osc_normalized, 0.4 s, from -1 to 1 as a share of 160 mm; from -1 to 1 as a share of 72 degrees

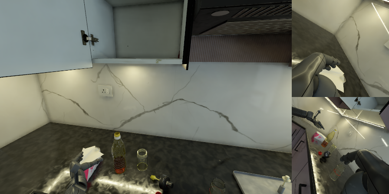R 394 -379 178, 15 56 -82, 21 79 58, 96, tips 15 -12 123, 23 106 124, 6 106 125, -10 40 67, -22 39 62. L 416 476 181, 97 9 -21, 9 -100 0, 96, tips 15 12 123, 21 -106 124, 4 -106 125, -13 -107 122, -28 -104 102. Base. Head 22 18. Camera 76 36 658, 88 36 -31, 38 -92 0

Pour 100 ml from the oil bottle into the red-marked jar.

[-0.002, 0.010, 0.004, -0.001, 0.000, 0.000, -1.00, 0.000, 0.000, 0.000, 0.000, 0.000, 0.000, 0.000, 0.000, 0.000, 0.000, 0.000, 0.000, 0.000, 0.000, 0.000, -0.001, 0.011, -0.004, -0.003, -0.001, 0.000, -1.00, 0.000, 0.000, 0.000, 0.000, 0.000, 0.000, 0.000, 0.000, 0.000, 0.000, 0.000, 0.000, 0.000, 0.000, 0.000, 0.148, -0.318, 0.038, 0.000, 0.000]
